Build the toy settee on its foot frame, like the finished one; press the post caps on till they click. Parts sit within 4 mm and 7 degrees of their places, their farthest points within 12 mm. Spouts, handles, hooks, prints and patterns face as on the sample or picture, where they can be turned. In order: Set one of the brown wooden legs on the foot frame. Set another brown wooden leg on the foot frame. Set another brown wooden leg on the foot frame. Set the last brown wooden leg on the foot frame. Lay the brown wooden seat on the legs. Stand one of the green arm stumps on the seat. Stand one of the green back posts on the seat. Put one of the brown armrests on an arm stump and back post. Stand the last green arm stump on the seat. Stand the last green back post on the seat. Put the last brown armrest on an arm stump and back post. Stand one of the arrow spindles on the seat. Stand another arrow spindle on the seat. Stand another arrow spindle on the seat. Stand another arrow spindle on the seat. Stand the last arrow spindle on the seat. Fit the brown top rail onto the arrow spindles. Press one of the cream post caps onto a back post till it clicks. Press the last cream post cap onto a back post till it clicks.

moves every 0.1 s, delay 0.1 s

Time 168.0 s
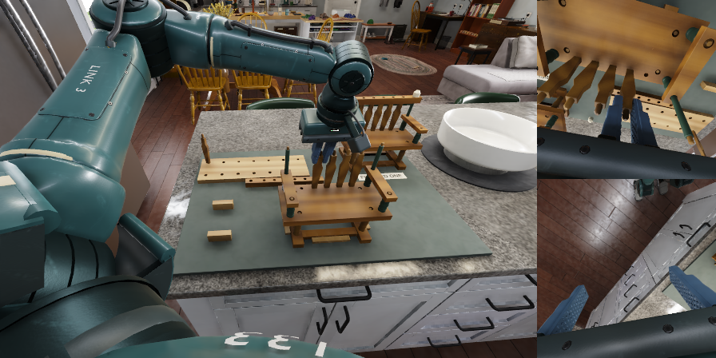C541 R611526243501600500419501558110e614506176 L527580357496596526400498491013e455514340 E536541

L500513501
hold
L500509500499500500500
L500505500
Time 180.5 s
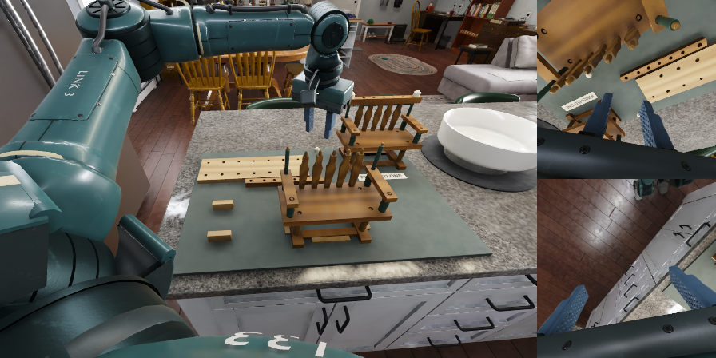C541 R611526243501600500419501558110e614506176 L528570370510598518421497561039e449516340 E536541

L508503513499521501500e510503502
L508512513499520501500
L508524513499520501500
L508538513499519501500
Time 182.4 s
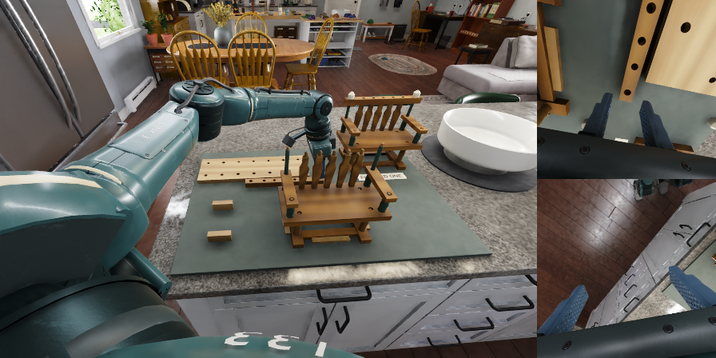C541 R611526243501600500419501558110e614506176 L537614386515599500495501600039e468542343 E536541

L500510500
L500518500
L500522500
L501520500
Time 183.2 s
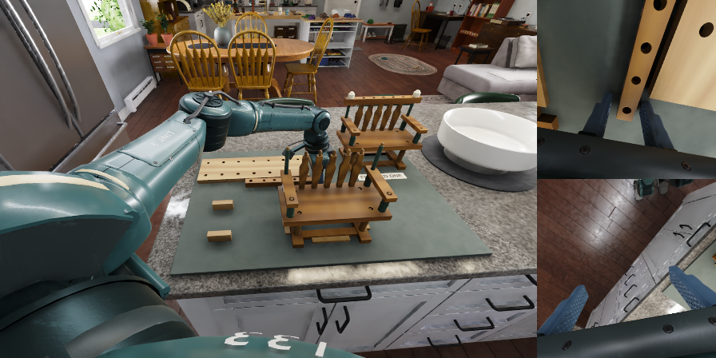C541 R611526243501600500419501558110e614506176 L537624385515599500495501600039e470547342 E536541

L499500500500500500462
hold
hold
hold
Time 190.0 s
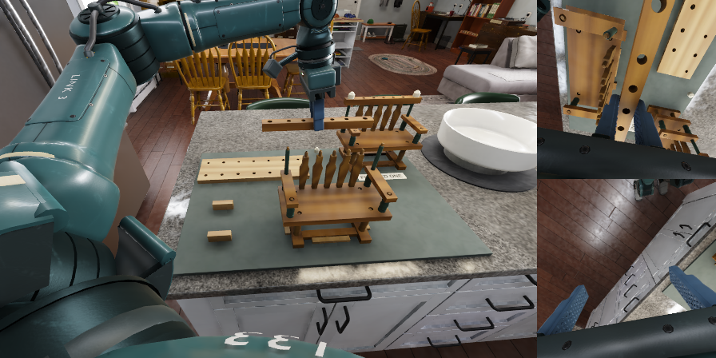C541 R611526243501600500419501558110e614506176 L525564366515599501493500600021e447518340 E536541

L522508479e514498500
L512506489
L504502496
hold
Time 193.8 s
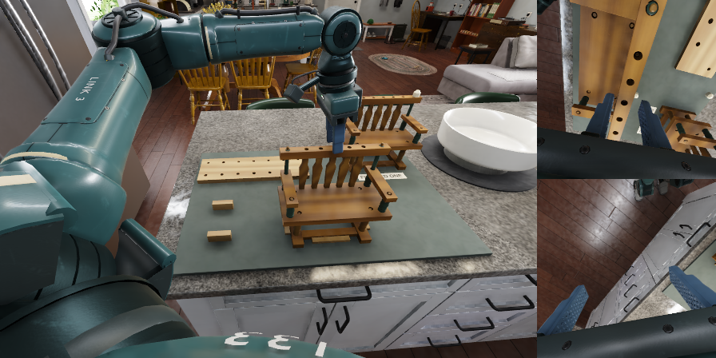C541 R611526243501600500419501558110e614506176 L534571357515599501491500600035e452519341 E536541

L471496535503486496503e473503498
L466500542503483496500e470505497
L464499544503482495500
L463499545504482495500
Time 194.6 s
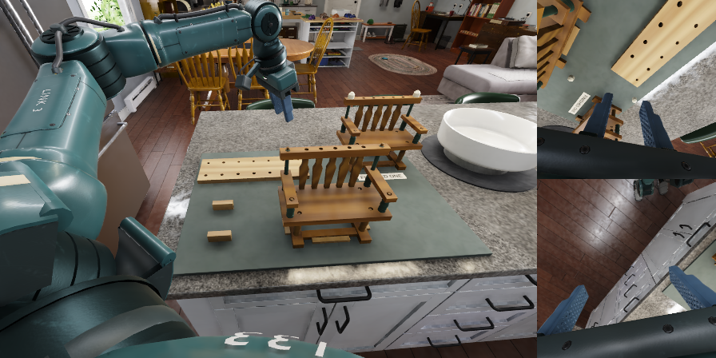C541 R611526243501600500419501558110e614506176 L506568391523595520446495584038e432523338 E536541

L464501544504482496500
L466509540503483496500
L469519537503485496500
L473531532503487497500
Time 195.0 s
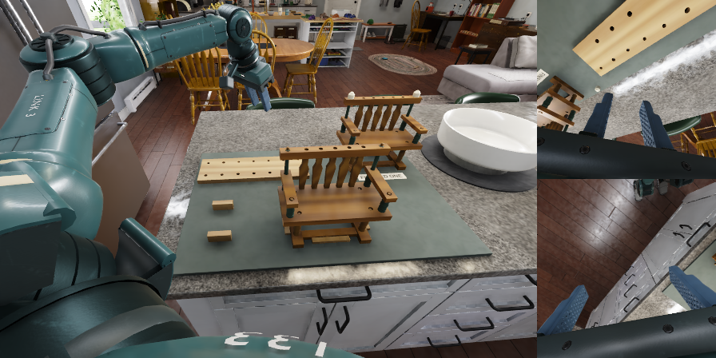C541 R611526243501600500419501558110e614506176 L492571408522593530426495568038e428526337 E536541

L476540529503488497500e496513500
L478545526503489497500e498514501
L478546526503489497500e501516502
L478545526502490497500e505518503
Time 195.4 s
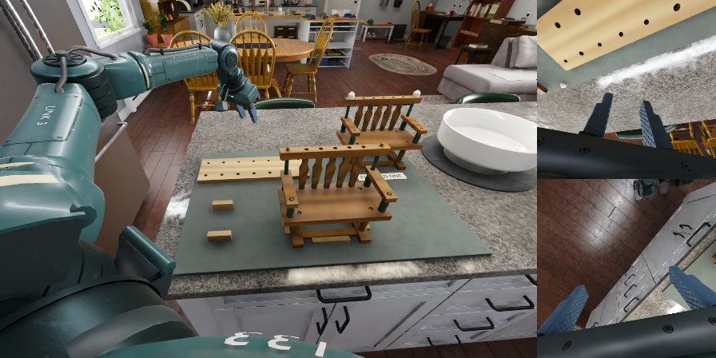C541 R611526243501600500419501558110e614506176 L481588420520591538416496554038e427531338 E536541

L478544526502490497500e509517504
L479543525503490498500
L480540523503490498500
L485531517502493498500
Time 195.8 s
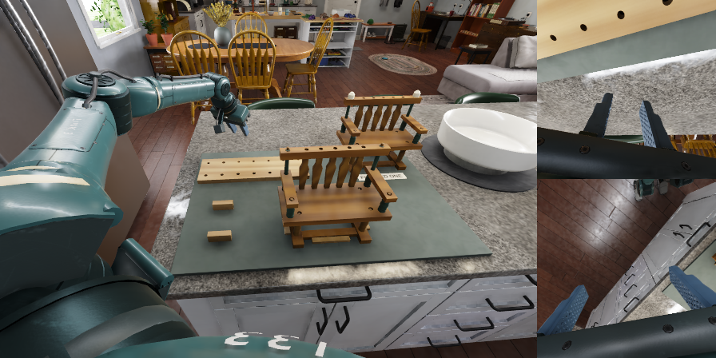C541 R611526243501600500419501558110e614506176 L472606430517589543409498541038e430539340 E536541

L491519511501495498500
L496509505
hold
L500500500
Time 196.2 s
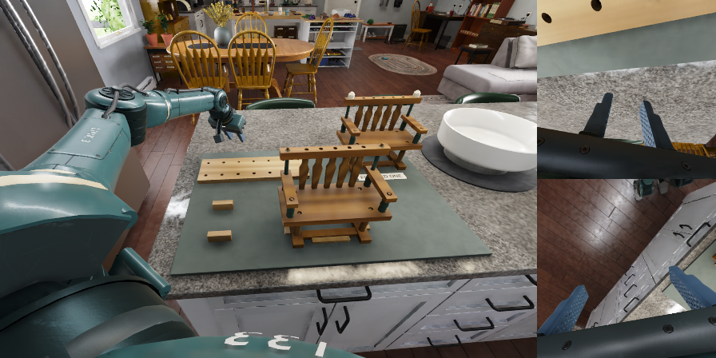C541 R611526243501600500419501558110e614506176 L469613434516588545406499535038e434545341 E536541

hold
B500500499
B500500491
B500500475
B500500458
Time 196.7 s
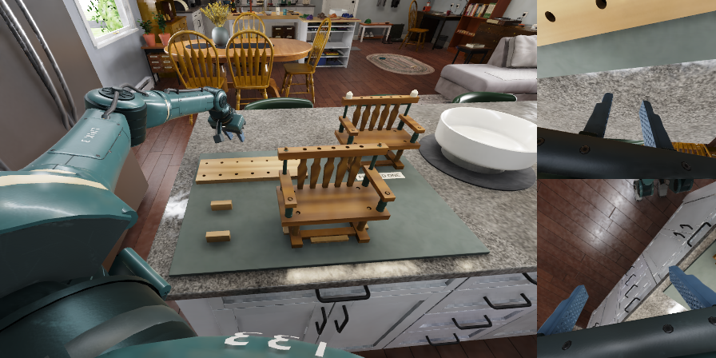C541 R611526243501600500419501558110e615506177 L468613434516588545406499535038e433545340 E536541

B500499444
B500499435
B500500431
B500500433
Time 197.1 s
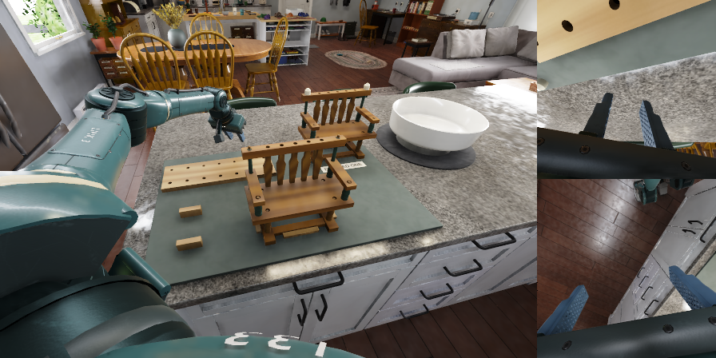C541 R611526243501600500419501558110e615506179 L469613434516588545407499536038e431545339 E536541

B500500441
B500500454
B500500471
B500500488
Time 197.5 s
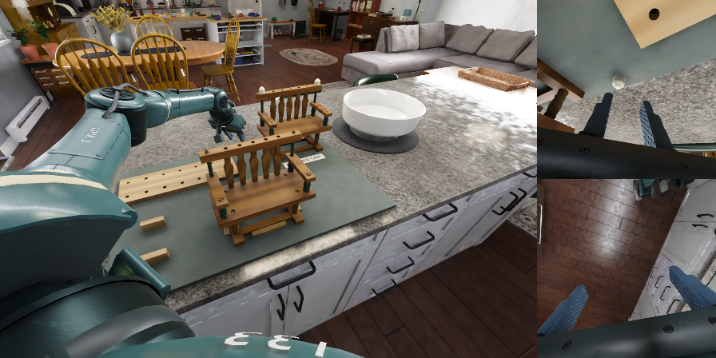C541 R611526243501600500419501558110e614506177 L468613434516588545406499535038e433545340 E536541

hold
hold
hold
hold
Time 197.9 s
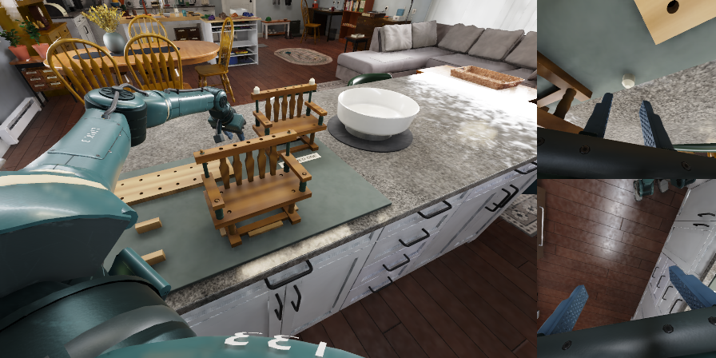C541 R611526243501600500419501558110e614506176 L469613434516588545406499535038e434545341 E536541

L501500500
hold
L501500500
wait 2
L500504500
L500510500
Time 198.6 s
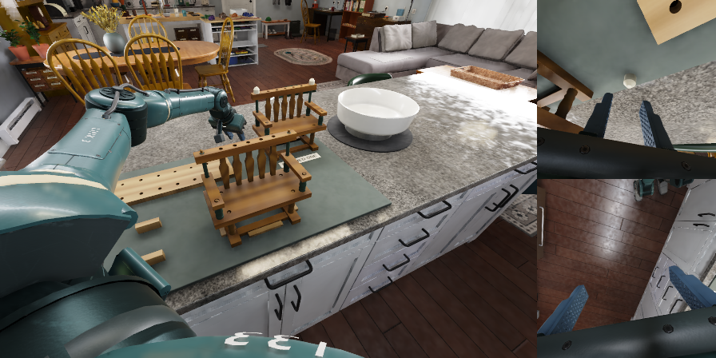C541 R611526243501600500419501558110e614506176 L469613434516588545406499535038e434545341 E536541

L500518500500500501500
L500522501
L501520501
L500514500
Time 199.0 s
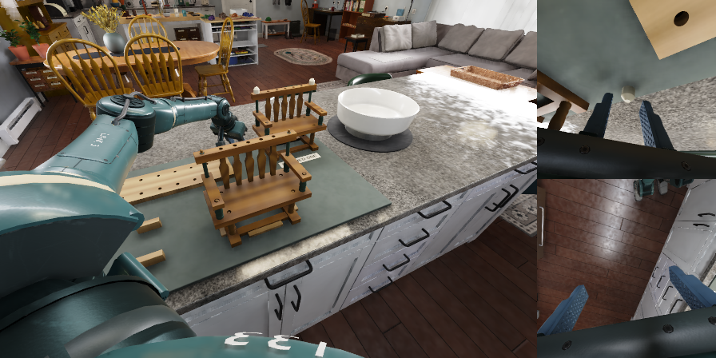C541 R611526243501600500419501558110e614506176 L469621434516588545407498536038e437548341 E536541

L500506500
L500502500
hold
L500500500500500500463
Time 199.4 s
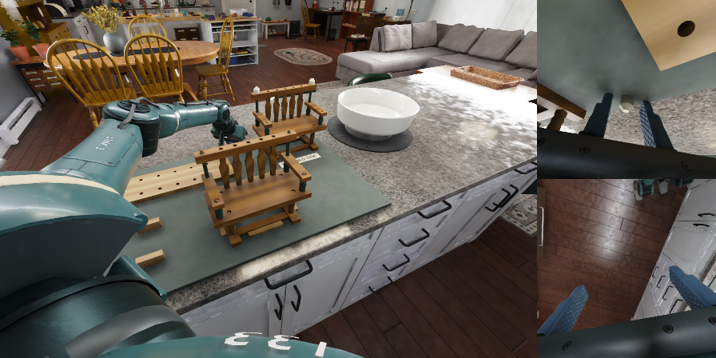C541 R611526243501600500419501558110e614506176 L469623434516588545407498536038e438550341 E536541

L500500500
hold
hold
hold
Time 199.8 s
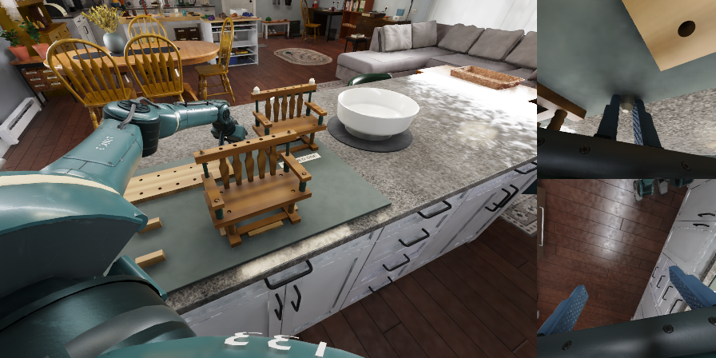C541 R611526243501600500419501558110e614506176 L469623434516588545407498536019e438550341 E536541

hold
L500499500
L500492500
L500484499
L500476495
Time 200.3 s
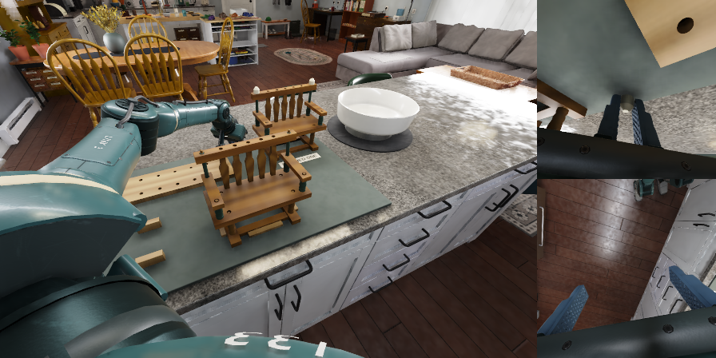C541 R611526243501600500419501558110e614506176 L469621434516588546407498536018e438550341 E536541

L499470490
L498461483e470475492
L498455477e467473487
L498451474
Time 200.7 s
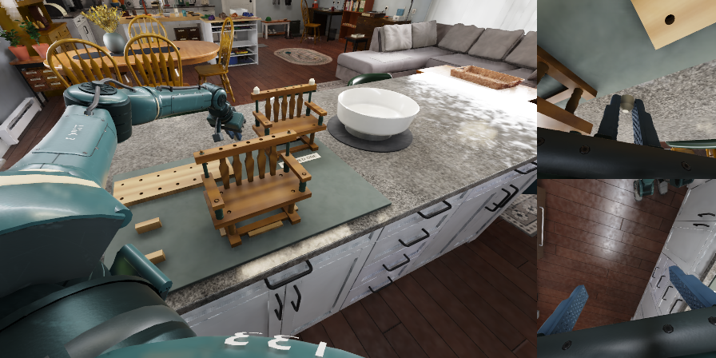C541 R611526243501600500419501558110e614506176 L468607429515587546406498535018e429542339 E536541

L498451473
L497449473
L497449473
L498449473
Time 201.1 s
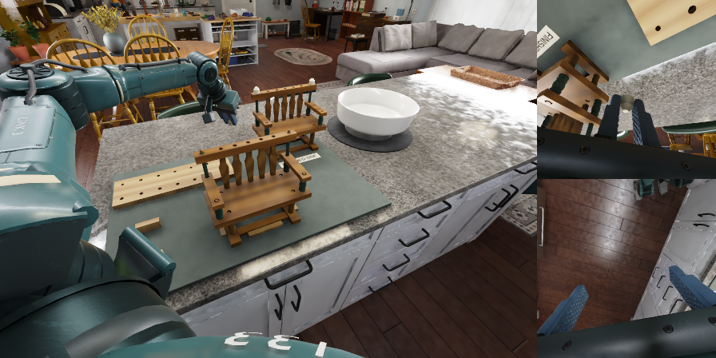C541 R611526243501600500419501558110e614506176 L468586418515587546406498535018e416534333 E536541

L498451472
L497459468
L496470462
L496483454
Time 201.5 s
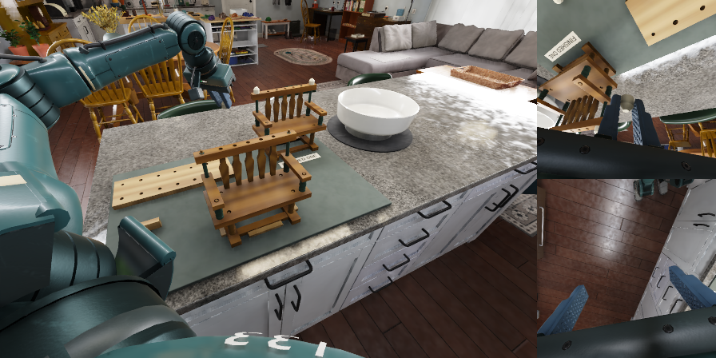C541 R611526243501600500419501558110e614506176 L467568406515587546406498535018e408532327 E536541

L496493447
L496499444
L495500442
L495501442
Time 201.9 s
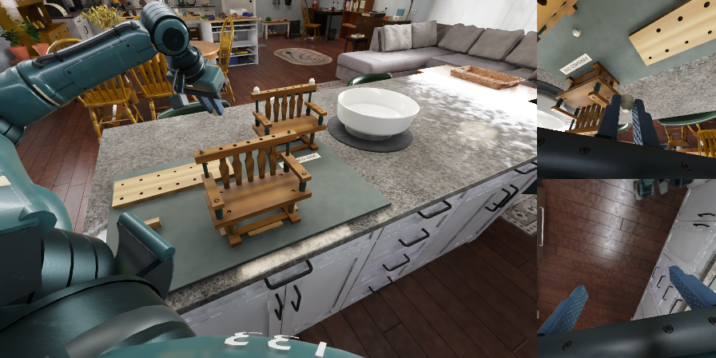C541 R611526243501600500419501558110e614506176 L465564384515587547406498535018e398537319 E536541

L496501443
L496501444e487517479
L496501448e490518483
L497501460e494513488
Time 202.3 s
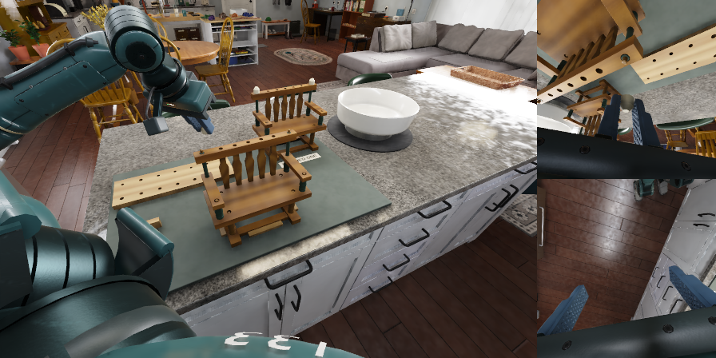C541 R611526243501600500419501558110e614505176 L463564361516587547406498535018e391543309 E536541

L498501475
L499501488
L500500496
hold
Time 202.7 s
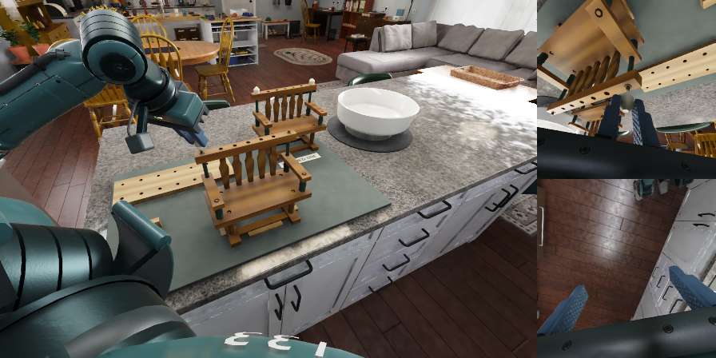C541 R611526243501600500419501558110e614506176 L462564352516587546406498535018e389547305 E536541

hold
L501503500499500500500
L501506500497500501500
L500509501497500501500
L500509501498500501500
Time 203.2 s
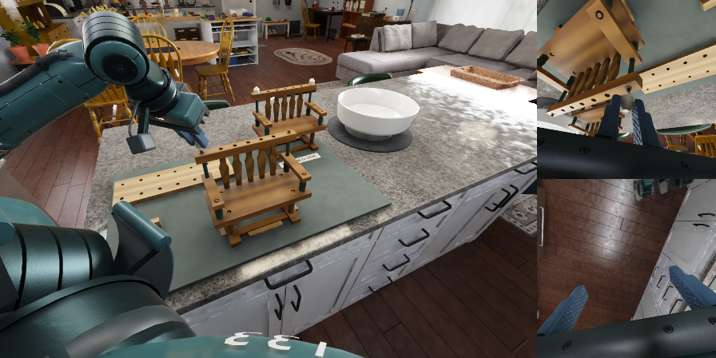C541 R611526243501600500419501558110e614506176 L463565352515588545406499535018e389547305 E536541

L500508500
L500506500
L500505500
L500504500
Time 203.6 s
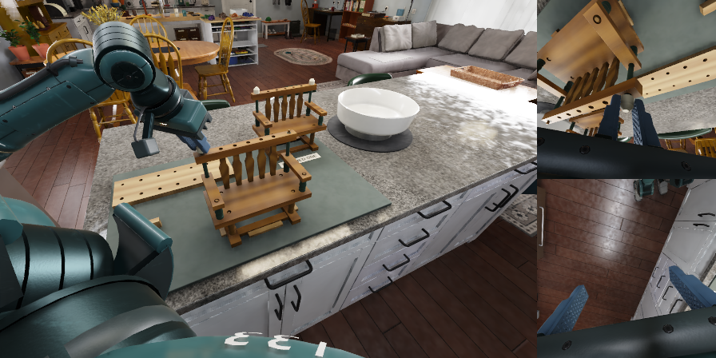C541 R611526243501600500419501558110e614506176 L463568352514589543406498535018e389547305 E536541

L500503500
hold
hold
hold
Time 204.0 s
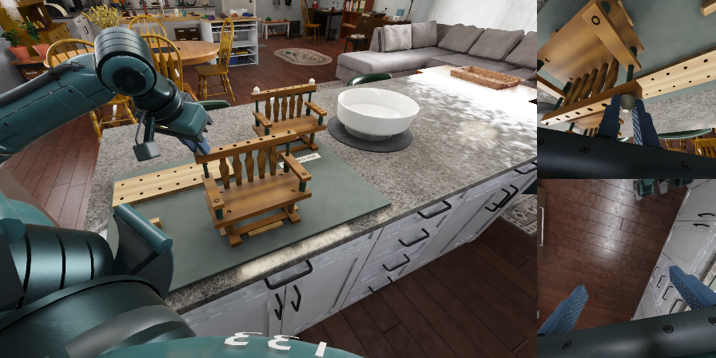C541 R611526243501600500419501558110e614506176 L463569352514589543406498535018e388547305 E536541

L500504501499500500500
L501507501
L501511501498500500500
L500514501497500501500
L500514502
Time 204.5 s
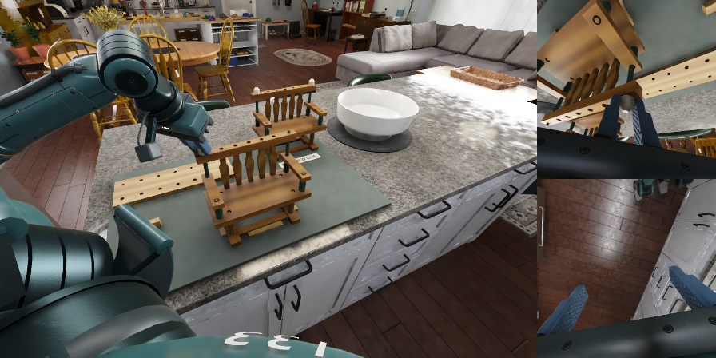C541 R611526243501600500419501558110e614506176 L463570352515589544406498535019e388547305 E536541

L500511501
L499506499498500500500
L499501498
L499499499499500500500
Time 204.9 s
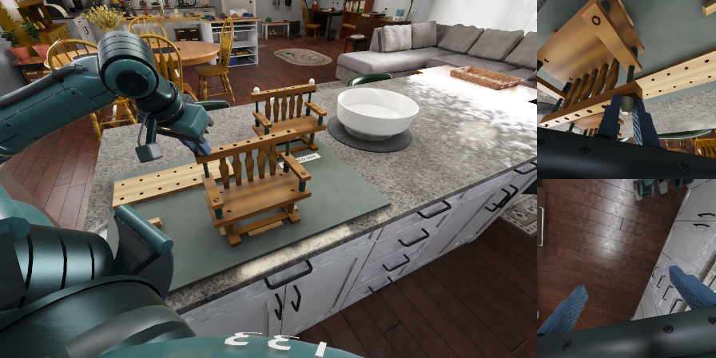C541 R611526243501600500419501558110e614506176 L463570352515589543406499535018e388547305 E536541

L499498499
L500498499
hold
hold
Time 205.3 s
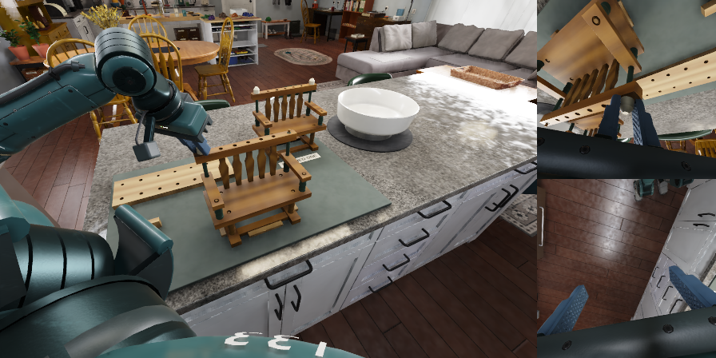C541 R611526243501600500419501558110e614506176 L463570352515589543406499535018e388547304 E536541

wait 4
L499500499
hold
hold
L500500500
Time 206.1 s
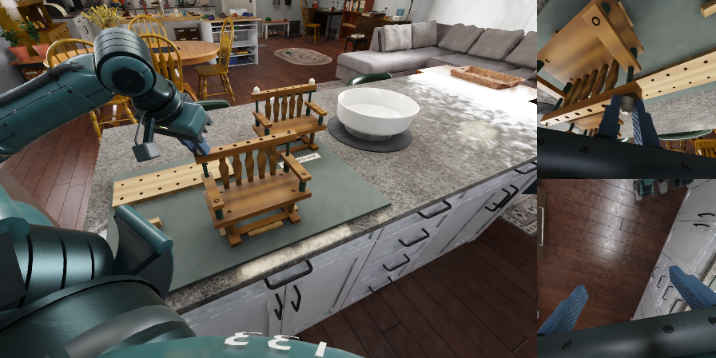C541 R611526243501600500419501558110e614506176 L462570351515589543406499535018e388547304 E536541

hold
L500503500
L500505501
L500505501
L500504500499500501500
L500503500
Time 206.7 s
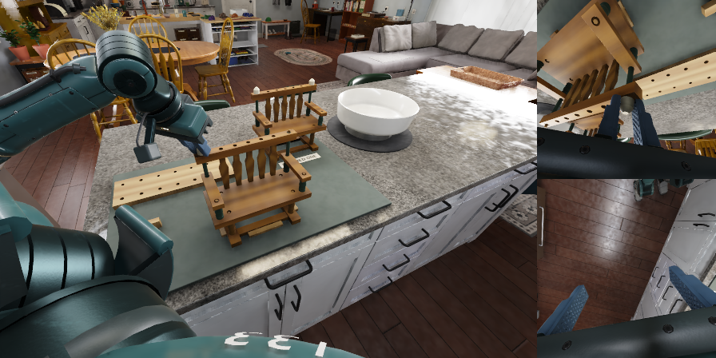C541 R611526243501600500419501558110e614506176 L463570352515589543406499535018e388547304 E536541

L500501500499500500500
hold
L499501500
hold
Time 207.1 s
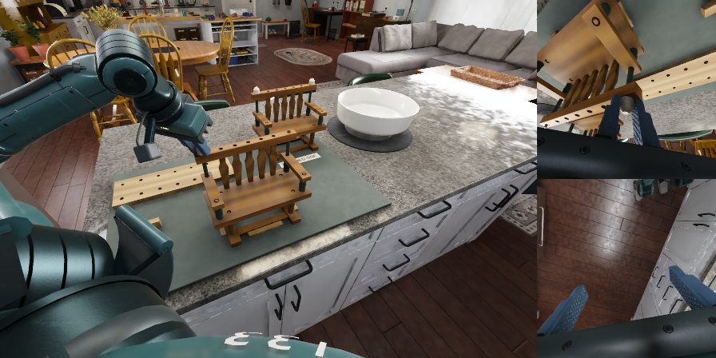C541 R611526243501600500419501558110e614506176 L463570352514589543406499535018e388547304 E536541

hold
L500501500500500500516
hold
hold
hold
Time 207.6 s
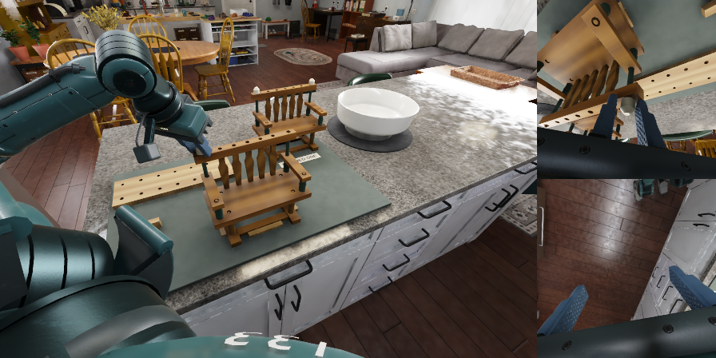C541 R611526243501600500419501558110e614506176 L463570352515589543406499535026e388547304 E536541

L500499500
L500493500
L500486500
L503482502500503500500
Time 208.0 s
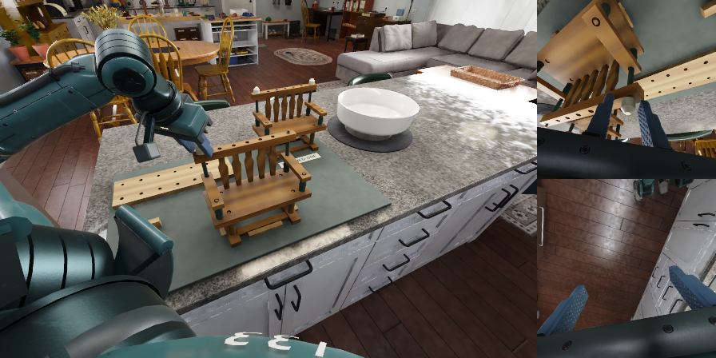C541 R611526243501600500419501558110e614506176 L463570351515589543406499535034e388547304 E536541

L508482506501506499500
L514489512502511497500
L520496516502515496500
L523499518502518496500
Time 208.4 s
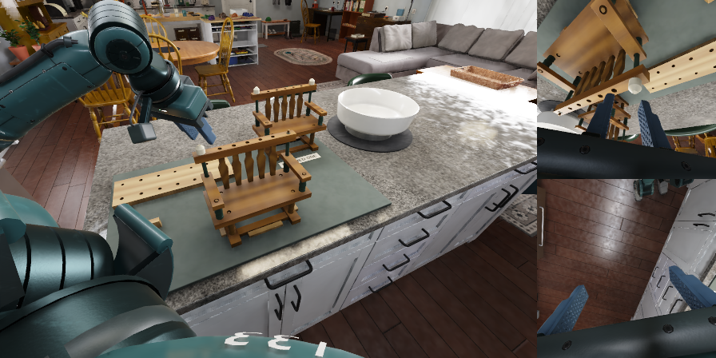C541 R611526243501600500419501558110e614506176 L466563354520589542409500542034e390544307 E536541

L524499519503519496500
L525499519503520496500
L525500519503520496500
L524499519503520495500
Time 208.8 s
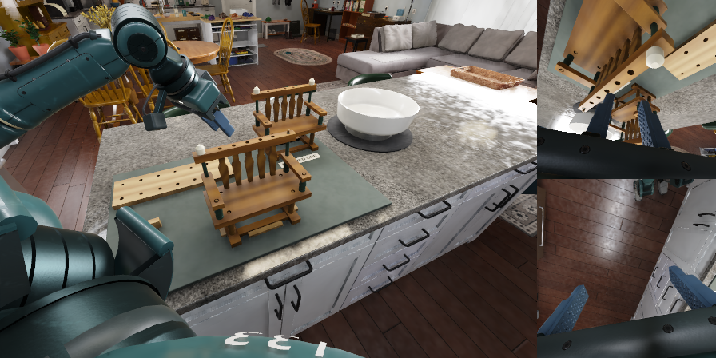C541 R611526243501600500419501558110e614506176 L475563362536586537424503565034e392542311 E536541

L524499519503520495500
L524499518503519496500
L524500518503519496500
L524499518503519495500
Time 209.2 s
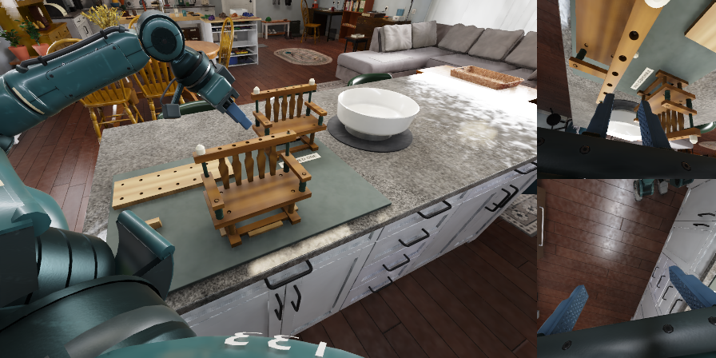C541 R611526243501600500419501558110e614506176 L486563370550582527446505584034e396538316 E536541

L523499518503519495500
L523499517503520496500e520486517
L523499517503520496503
L522502517503518496500
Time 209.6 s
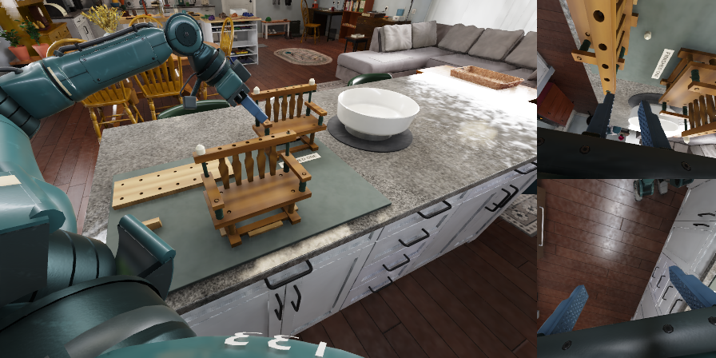C541 R611526243501600500419501558110e614506176 L494563376560578516469505595034e404534324 E536541

L520510515503516496500
L515524512502513497500
L511538508502510498500
L507549506501507499500
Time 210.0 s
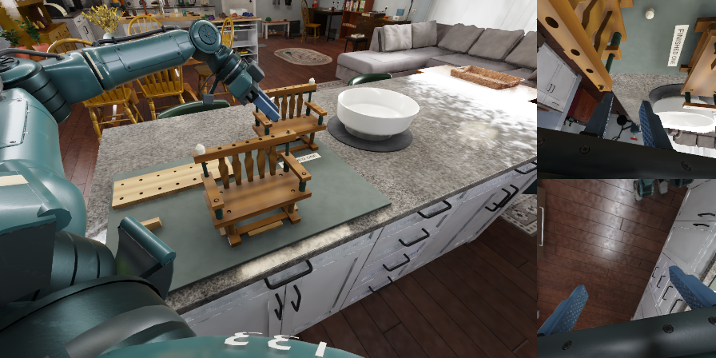C541 R611526243501600500419501558110e614506176 L504567383567574500496503600037e413531330 E536541

L505554505501505499500
L504557504501504499500e510514507
L505557503501504499500e513514508
L504555503501504499500e516515508
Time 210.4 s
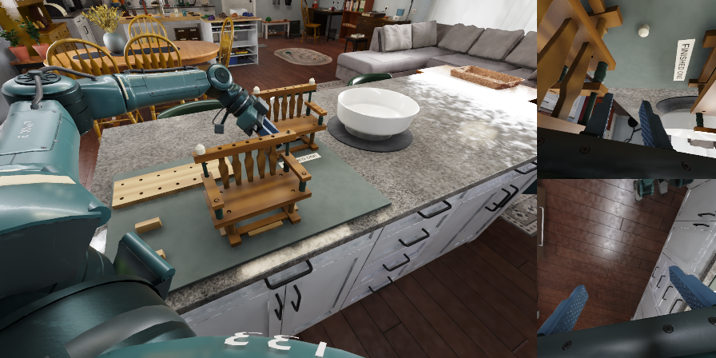C541 R611526243501600500419501558110e614506176 L506589385569573495505502600037e417537334 E536541

L504552503501503500500
L503539503501502500500
L502525502500502500500
L501511501
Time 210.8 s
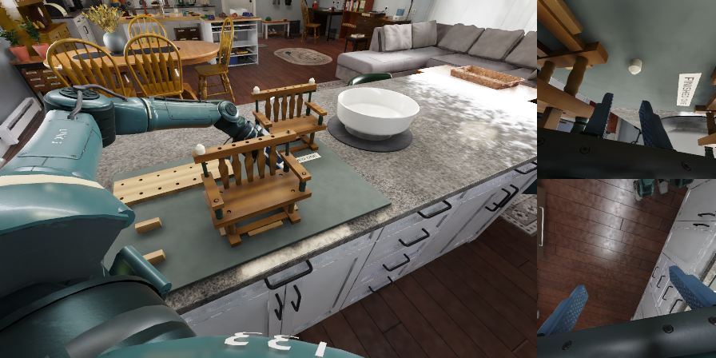C541 R611526243501600500419501558110e614506176 L508608385569572492510502600037e423544337 E536541

hold
hold
hold
L499504500
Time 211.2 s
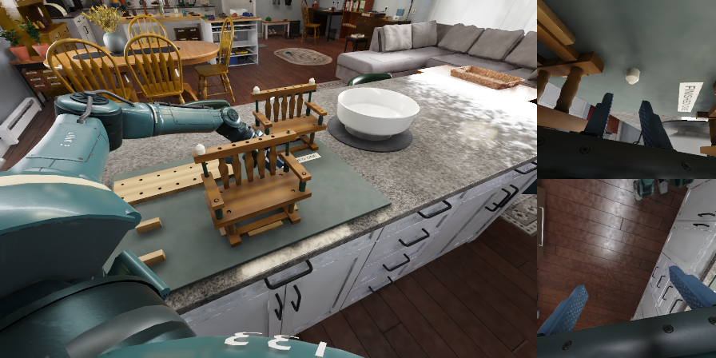C541 R611526243501600500419501558110e614506176 L508613386569572491511502599037e425545337 E536541

L499510501
L500518501
L500522501
L500520500500499499500
